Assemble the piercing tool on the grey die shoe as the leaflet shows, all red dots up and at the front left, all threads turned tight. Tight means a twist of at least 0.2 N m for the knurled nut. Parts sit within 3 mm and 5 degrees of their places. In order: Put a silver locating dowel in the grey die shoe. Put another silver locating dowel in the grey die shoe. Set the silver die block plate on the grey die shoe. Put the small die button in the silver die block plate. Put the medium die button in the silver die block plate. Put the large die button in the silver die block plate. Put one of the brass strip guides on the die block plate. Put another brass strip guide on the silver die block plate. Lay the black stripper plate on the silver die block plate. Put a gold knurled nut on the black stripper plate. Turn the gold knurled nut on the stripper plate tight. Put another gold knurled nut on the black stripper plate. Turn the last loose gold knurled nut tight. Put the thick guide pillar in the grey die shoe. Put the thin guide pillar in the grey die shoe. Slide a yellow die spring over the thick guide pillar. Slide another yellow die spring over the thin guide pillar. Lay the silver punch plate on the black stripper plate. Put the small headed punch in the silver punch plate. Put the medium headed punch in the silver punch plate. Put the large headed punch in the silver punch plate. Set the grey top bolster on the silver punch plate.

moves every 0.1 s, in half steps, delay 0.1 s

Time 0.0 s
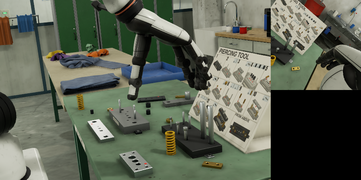C514 R515548454500600500593500537136t521485675i530648677m506649678r482650673l460647646e389473471

hold
R500504500
R500516500e500518500
R500534500e500536500
R498546501e500544500
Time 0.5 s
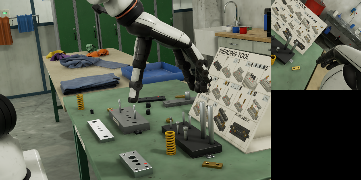C514 R515551454500600500593500537136t521485675i530648677m506649678r482650673l460647646e389475471

R500552500e500542500
R499546498e500540500
R497540499e500540500
R498536501e498540501
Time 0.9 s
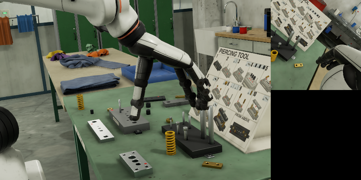C514 R515562453500600500593500537136t521485675i530648677m506649678r482650673l460647646e389484470

R500534500e500540500
R500524500e498540501
hold
hold
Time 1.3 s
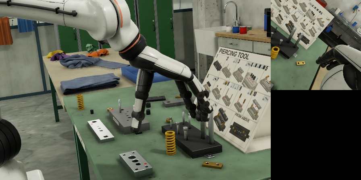C514 R515568454500600500593500537136t521485675i530648677m506649678r482650673l460647646e389493471

hold
hold
hold
B500501500
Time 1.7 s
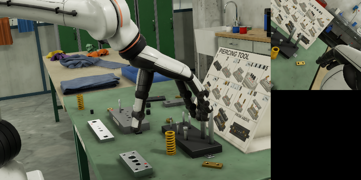C514 R515568454500600500593500537136t521485675i530648677m506649678r482650673l460647646e389493471

B502508499
B506519497
B509531495
B512541493
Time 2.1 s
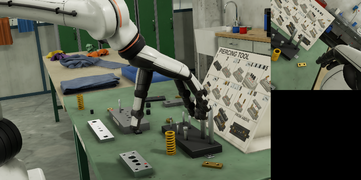C514 R514568458500600501593500536136t521484675i530648677m506649678r482650673l460647646e388493475

B515550491
B517556490
B517559490
B517560490
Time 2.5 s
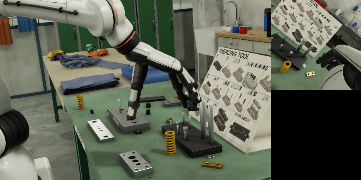C514 R512568479500600500594500534136t521484675i530648677m506649678r482650673l460647646e387494496

B517559490
B516555491
B514548492
B512540493
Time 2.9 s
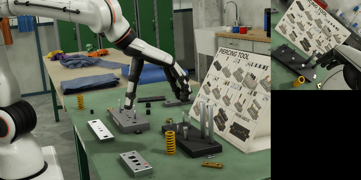C514 R510568501500600500595500531136t521484675i530648677m506649678r482650673l460647646e385494523

B509531494
B506520497
B502508499
hold
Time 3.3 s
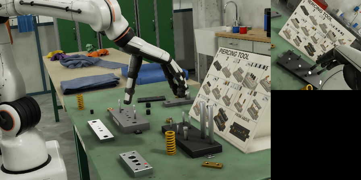C514 R509568512500600500596500530136t521484675i530648677m506649678r482650673l460647646e385494538

hold
hold
hold
Rm500498500
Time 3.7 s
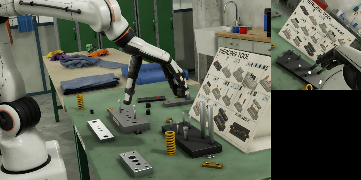C514 R509568511500600500596500530136t521484675i530648677m506649678r482650673l460647646e385494538

Ri497500500m500479499r500489502l500498501
Ri494500500m500443482r500447494l502472509
Ri493500499m502424449r502413457l508428497
Ri495500499m503441434r504427428l510413459
Rm503473450r502466438l507444433
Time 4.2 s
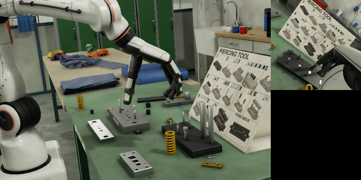C514 R509568511500600500596500530112t521484675i524648677m506588656r483590662l463611655e385494538

Rm501494478r501494470l502482449
Rm500499494r501499493l500503478
Rm500500498r501500497l500502494
Rt500501500i500495501r500501494l501501496
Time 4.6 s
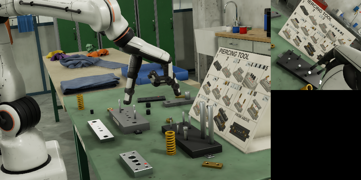C514 R509568511500600500596500530099t521484675i522648676m509562607r486556600l469555589e385494538

R501500502500502500500t500506501i500486502r500501494
R503500505t500511501i500482502
R504502507500504500500t500515501i500484501
R505504509500508500500t500513500i500487500
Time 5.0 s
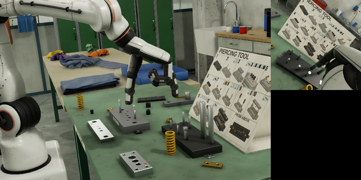C514 R510568512500600500596500529086t522491676i522634678m509562606r486557594l470556585e385494538

R507504512500508500500t499512500i499488500
R509504515499510498500t499513500i499488500
R510506517500512500500t500513500i500488500
R511508522500514500500t500511500i500488500
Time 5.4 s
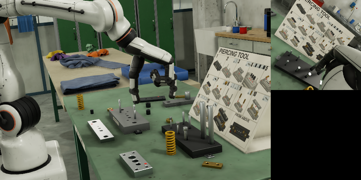C514 R512569514500600500598500522061t521508677i521617678m509562605r486557594l470556585e384494538

R513508522499516498500t500510500i500488500
R515508526499516498500t500510500i500488500
R516508527500518500500t500510500i500494500
R517512529500518500500t500510500i500495500
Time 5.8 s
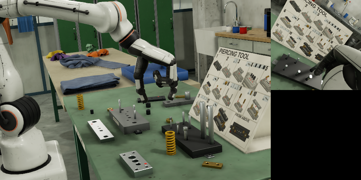C514 R515571519499600500599500510039t521522677i521602678m509562605r486557594l470556585e383494537

R517512529499520498500t500510500
R518512531501520497500t501504500i501492499m500500499r500500499l500500499
R521510532501520497500t500499500i499499500m500500501r499500500
R520510530500520500500t500502500i499500500m500500501
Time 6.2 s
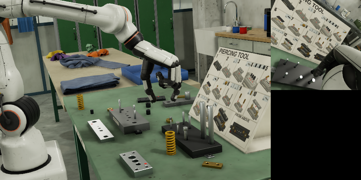C514 R519574526499600500600501495025t521533677i522597678m509562605r486557594l470556585e384494535

R518510531500520500500t501511498i501492498m500500499r500501498l500500499
R518510531499522498500t500501500i500501500m500500499r500500499
R520510530499522498500t500500501m500501500r500500501l500500501
R520510530502520499500t499497501m500500501
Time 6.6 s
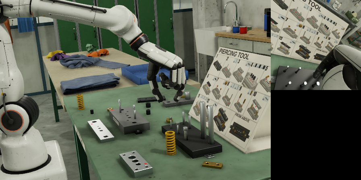C514 R523576532499600500598500479017t522539676i522592677m509562604r486557592l470556584e388493533

R518512531502520499500
R518512531500520500500l501500500
R518512531500520500500
R520512530500520500500
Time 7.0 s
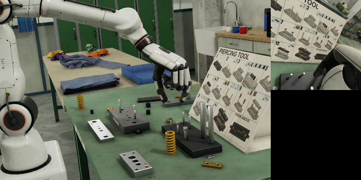C514 R528579539500600500593500463022t521536677i522597678m509562605r486557594l469556585e395493534

R519512528500520500500
R519510528500520500500
R515510526500518500500
R514510524500516500500
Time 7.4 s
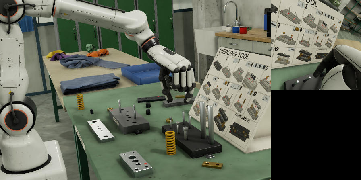C514 R532582546500600501586500449022t521536677i522597678m509562605r486557594l470556585e403493535

R512512521500514500500
R509514515500510500500
R506516510500506500500
R503516505500504500500
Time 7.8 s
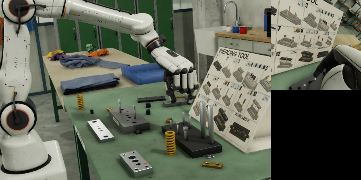C514 R535584551500600500580500440022t521536677i522597678m509562605r486557594l470556585e409494538

R501514502
R498512501
R497508499
R499504498
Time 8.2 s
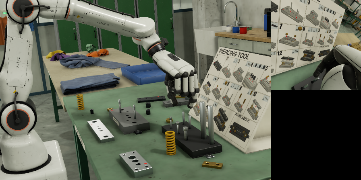C514 R536588552500600500579500438022t521536677i522597678m509562605r486557594l470556585e412495539

R499502498
hold
hold
hold
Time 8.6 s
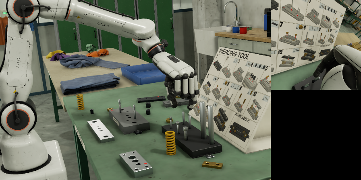C514 R536589551500600500579500438022t521536677i522597678m509562605r486557594l470556585e412495539

hold
hold
R498496497
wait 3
R500510500500502500500t500504500i499496500
R502520499t500505500i500495500
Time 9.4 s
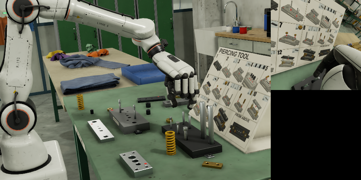C514 R536589551500600500579500438022t521536677i522597678m509562605r486557594l470556585e411495539

R502528499499502498500t500505500i500494500
R500528500t500505500i500494500
R498526501t500504500i500494500
R499520498t500504500i500494500
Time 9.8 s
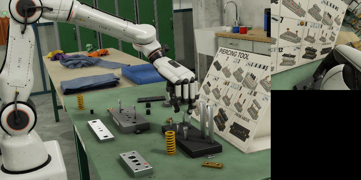C514 R537594551500600500578500437014t521542677i522591678m509561605r486557594l470556585e414495540

R499510498t500504500i501494500
Rt500504500i501494500
Rt500505500i501494500
Rt500505500i501494500
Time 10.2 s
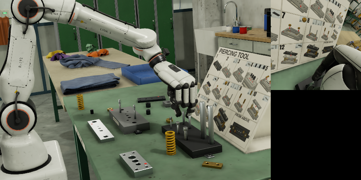C514 R537597551500600500578500437005t522547677i523584679m509561605r486557594l470556585e415495540

Rt500505500i501494500
Rt500505500i501494500
Rt500501499i500498499
Rt500504498i500494497m500500499r500500498l500500499
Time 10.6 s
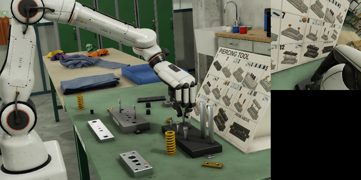C514 R537597551501600500578499437000t522551677i523578679m509561605r486557594l470556585e415495540

Rt501508497i501491496m500500496r500500496l500500496
Rt501511497i502490497m500499495r500500496l501500496
Rm500500495r500500496l501501496
Rm500500495r500500496l501501496
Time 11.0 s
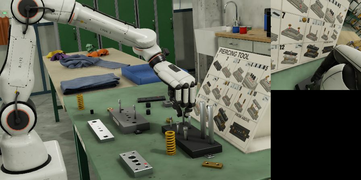C514 R537597551501600500578499437000t522552676i523576678m509561602r486557591l470556582e415495540

Rt501509497m500500496r500501496
R497492499i501490496m500500496r500501496l501501497
R497482499m500500496r500501496l500501497
R500472500m500500496r500501496l500501497
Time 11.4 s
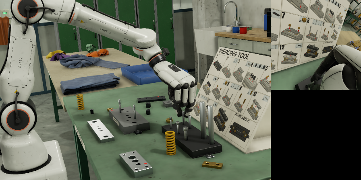C514 R537597551501600500578499437000t522552676i524576678m509561596r486557586l470557577e415495540

R500464500m500500496r500501496l500501497
R491458505
R475456520m500501497r499502498l500501498
R455462538
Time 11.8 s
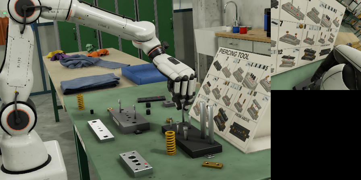C514 R536590552501600500578499437000t522552676i523576678m509562591r486558581l469559574e412495539

R436480557m500502498r499502499
R425494566
R422498568
R423500567
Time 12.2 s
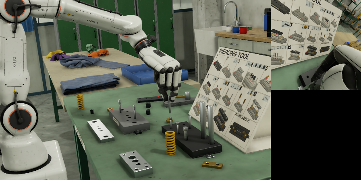C514 R523584564502600500578498437000t522552676i523576678m509564589r485560580l469559573e403493538

R424500568
R423500569
R423498569
R422500568
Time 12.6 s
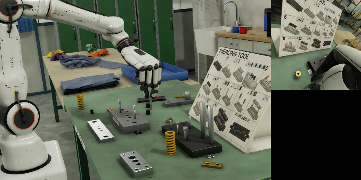C514 R507584579502600499578498437000t522552676i523576678m509564589r485560580l469559572e397493535

R425500566500498504500
R430502563
R441508554
R459516536
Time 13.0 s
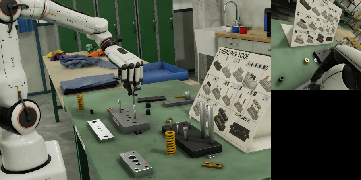C514 R490584594502600499578498437000t521552676i523576678m509564589r485560580l469559572e396493535

R480522517
R493520504
R499510498
hold
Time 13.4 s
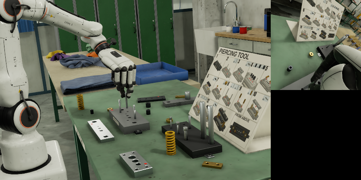C514 R484588599501600499578499437000t521552676i523576678m509564589r485560580l469559572e397493536

hold
R499500498
R500504500
R500508500499502498500
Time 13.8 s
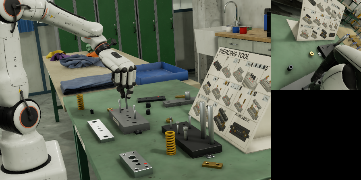C514 R484588599500600499578499438000t521552676i523576678m509564589r485560580l469559572e397493536

R499510498
R499508498
R499504498
R499506498
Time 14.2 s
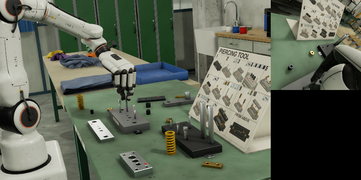C514 R484590599501600499578498437000t521552676i523576678m509564589r485560580l469559572e397493537

R499508498
R499510498
R499510498
R499512498
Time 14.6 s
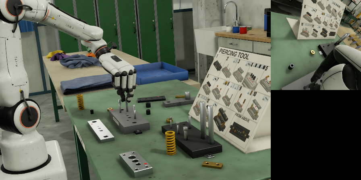C514 R484592599501600499578498437000t521552676i523576678m509564589r485560580l469559572e398493538

R499510498
R501510497
R501510497
R499510498
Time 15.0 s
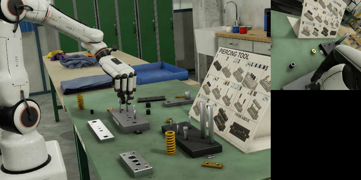C514 R484595599501600499578498437000t522552676i523576678m509564589r485560580l469559572e398493539

R500508500
R500510500
R499508498
hold
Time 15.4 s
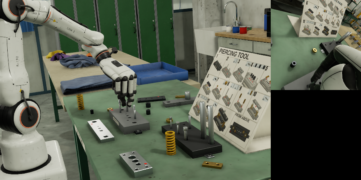C514 R484597600501600499578498437000t521552676i523576678m509564589r485560580l469559572e399493540

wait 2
Rt501505499i501495499
R499500498t500499500i500499500
R499498498i500501500
Rt500498500i500501500
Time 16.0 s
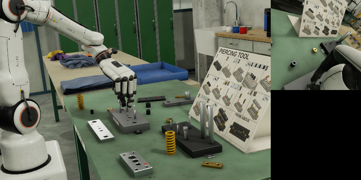C514 R484597600501600499578498437000t521551676i523577679m509564589r485560580l469559572e399493540

R499498498t500498500i500502500
R501494497t500497500i499503500
R501482497t500492500i498512499m500499506r500499502l501498503
R501470497t500487500i498517499r500498509l501496505
R505452492t501487501i499515500m500498511l501497507
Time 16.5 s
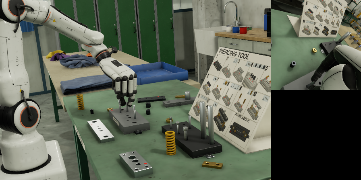C514 R484596599501600499578498437004t521547676i523582678m509564590r485560580l469559573e399493539

R513442483500502500500t500493500m500500506r500499504l500499504
R537458457500504500500t500498500m499502505r500500503l501500502
R562480433500506500500m499500503r500500503l501500502
R574496421500506500500m500500503r500500503
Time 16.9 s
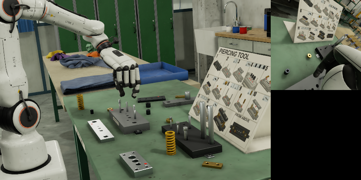C514 R488586595501600499577498436023t521536676i522597678m509563600r486558588l469556579e396493535

R575498418500506500500m500500503r500500503l500500502
R572498418499506498500m500500503r500500503l500500503
R574498417499508498500
R575500418499508498500m500499502r500499501l501500502
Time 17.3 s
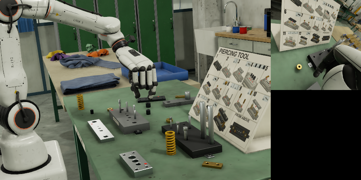C514 R504585578500600500574500432023t521536676i522597678m509562604r486558592l469555582e397493536

R575498418500506496500
R573498419498506497500
R575498418498508497500
R573500419498508497500
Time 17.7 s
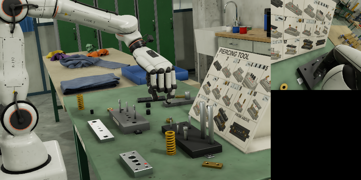C514 R521584560499600501570501429022t521536676i522597678m509561605r486557594l470555584e403493537

R570500421498506497500
R563506430499506498500
R551514444
R529522466498502497500
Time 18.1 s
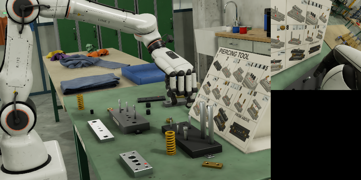C514 R536585543499600501567502426022t521536676i522597678m509561605r486557594l470555584e413495538

R509524488
R499516498
hold
hold
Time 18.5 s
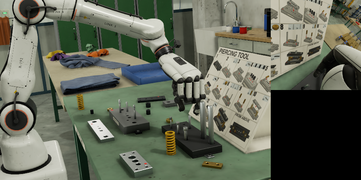C514 R540590539500600500566501425022t521536676i522597678m509561605r486557594l470555584e417496539

hold
R500508500t500502500i499497500
R501518502499502498500t500504500i500495500
R499526503t500504500i500494500
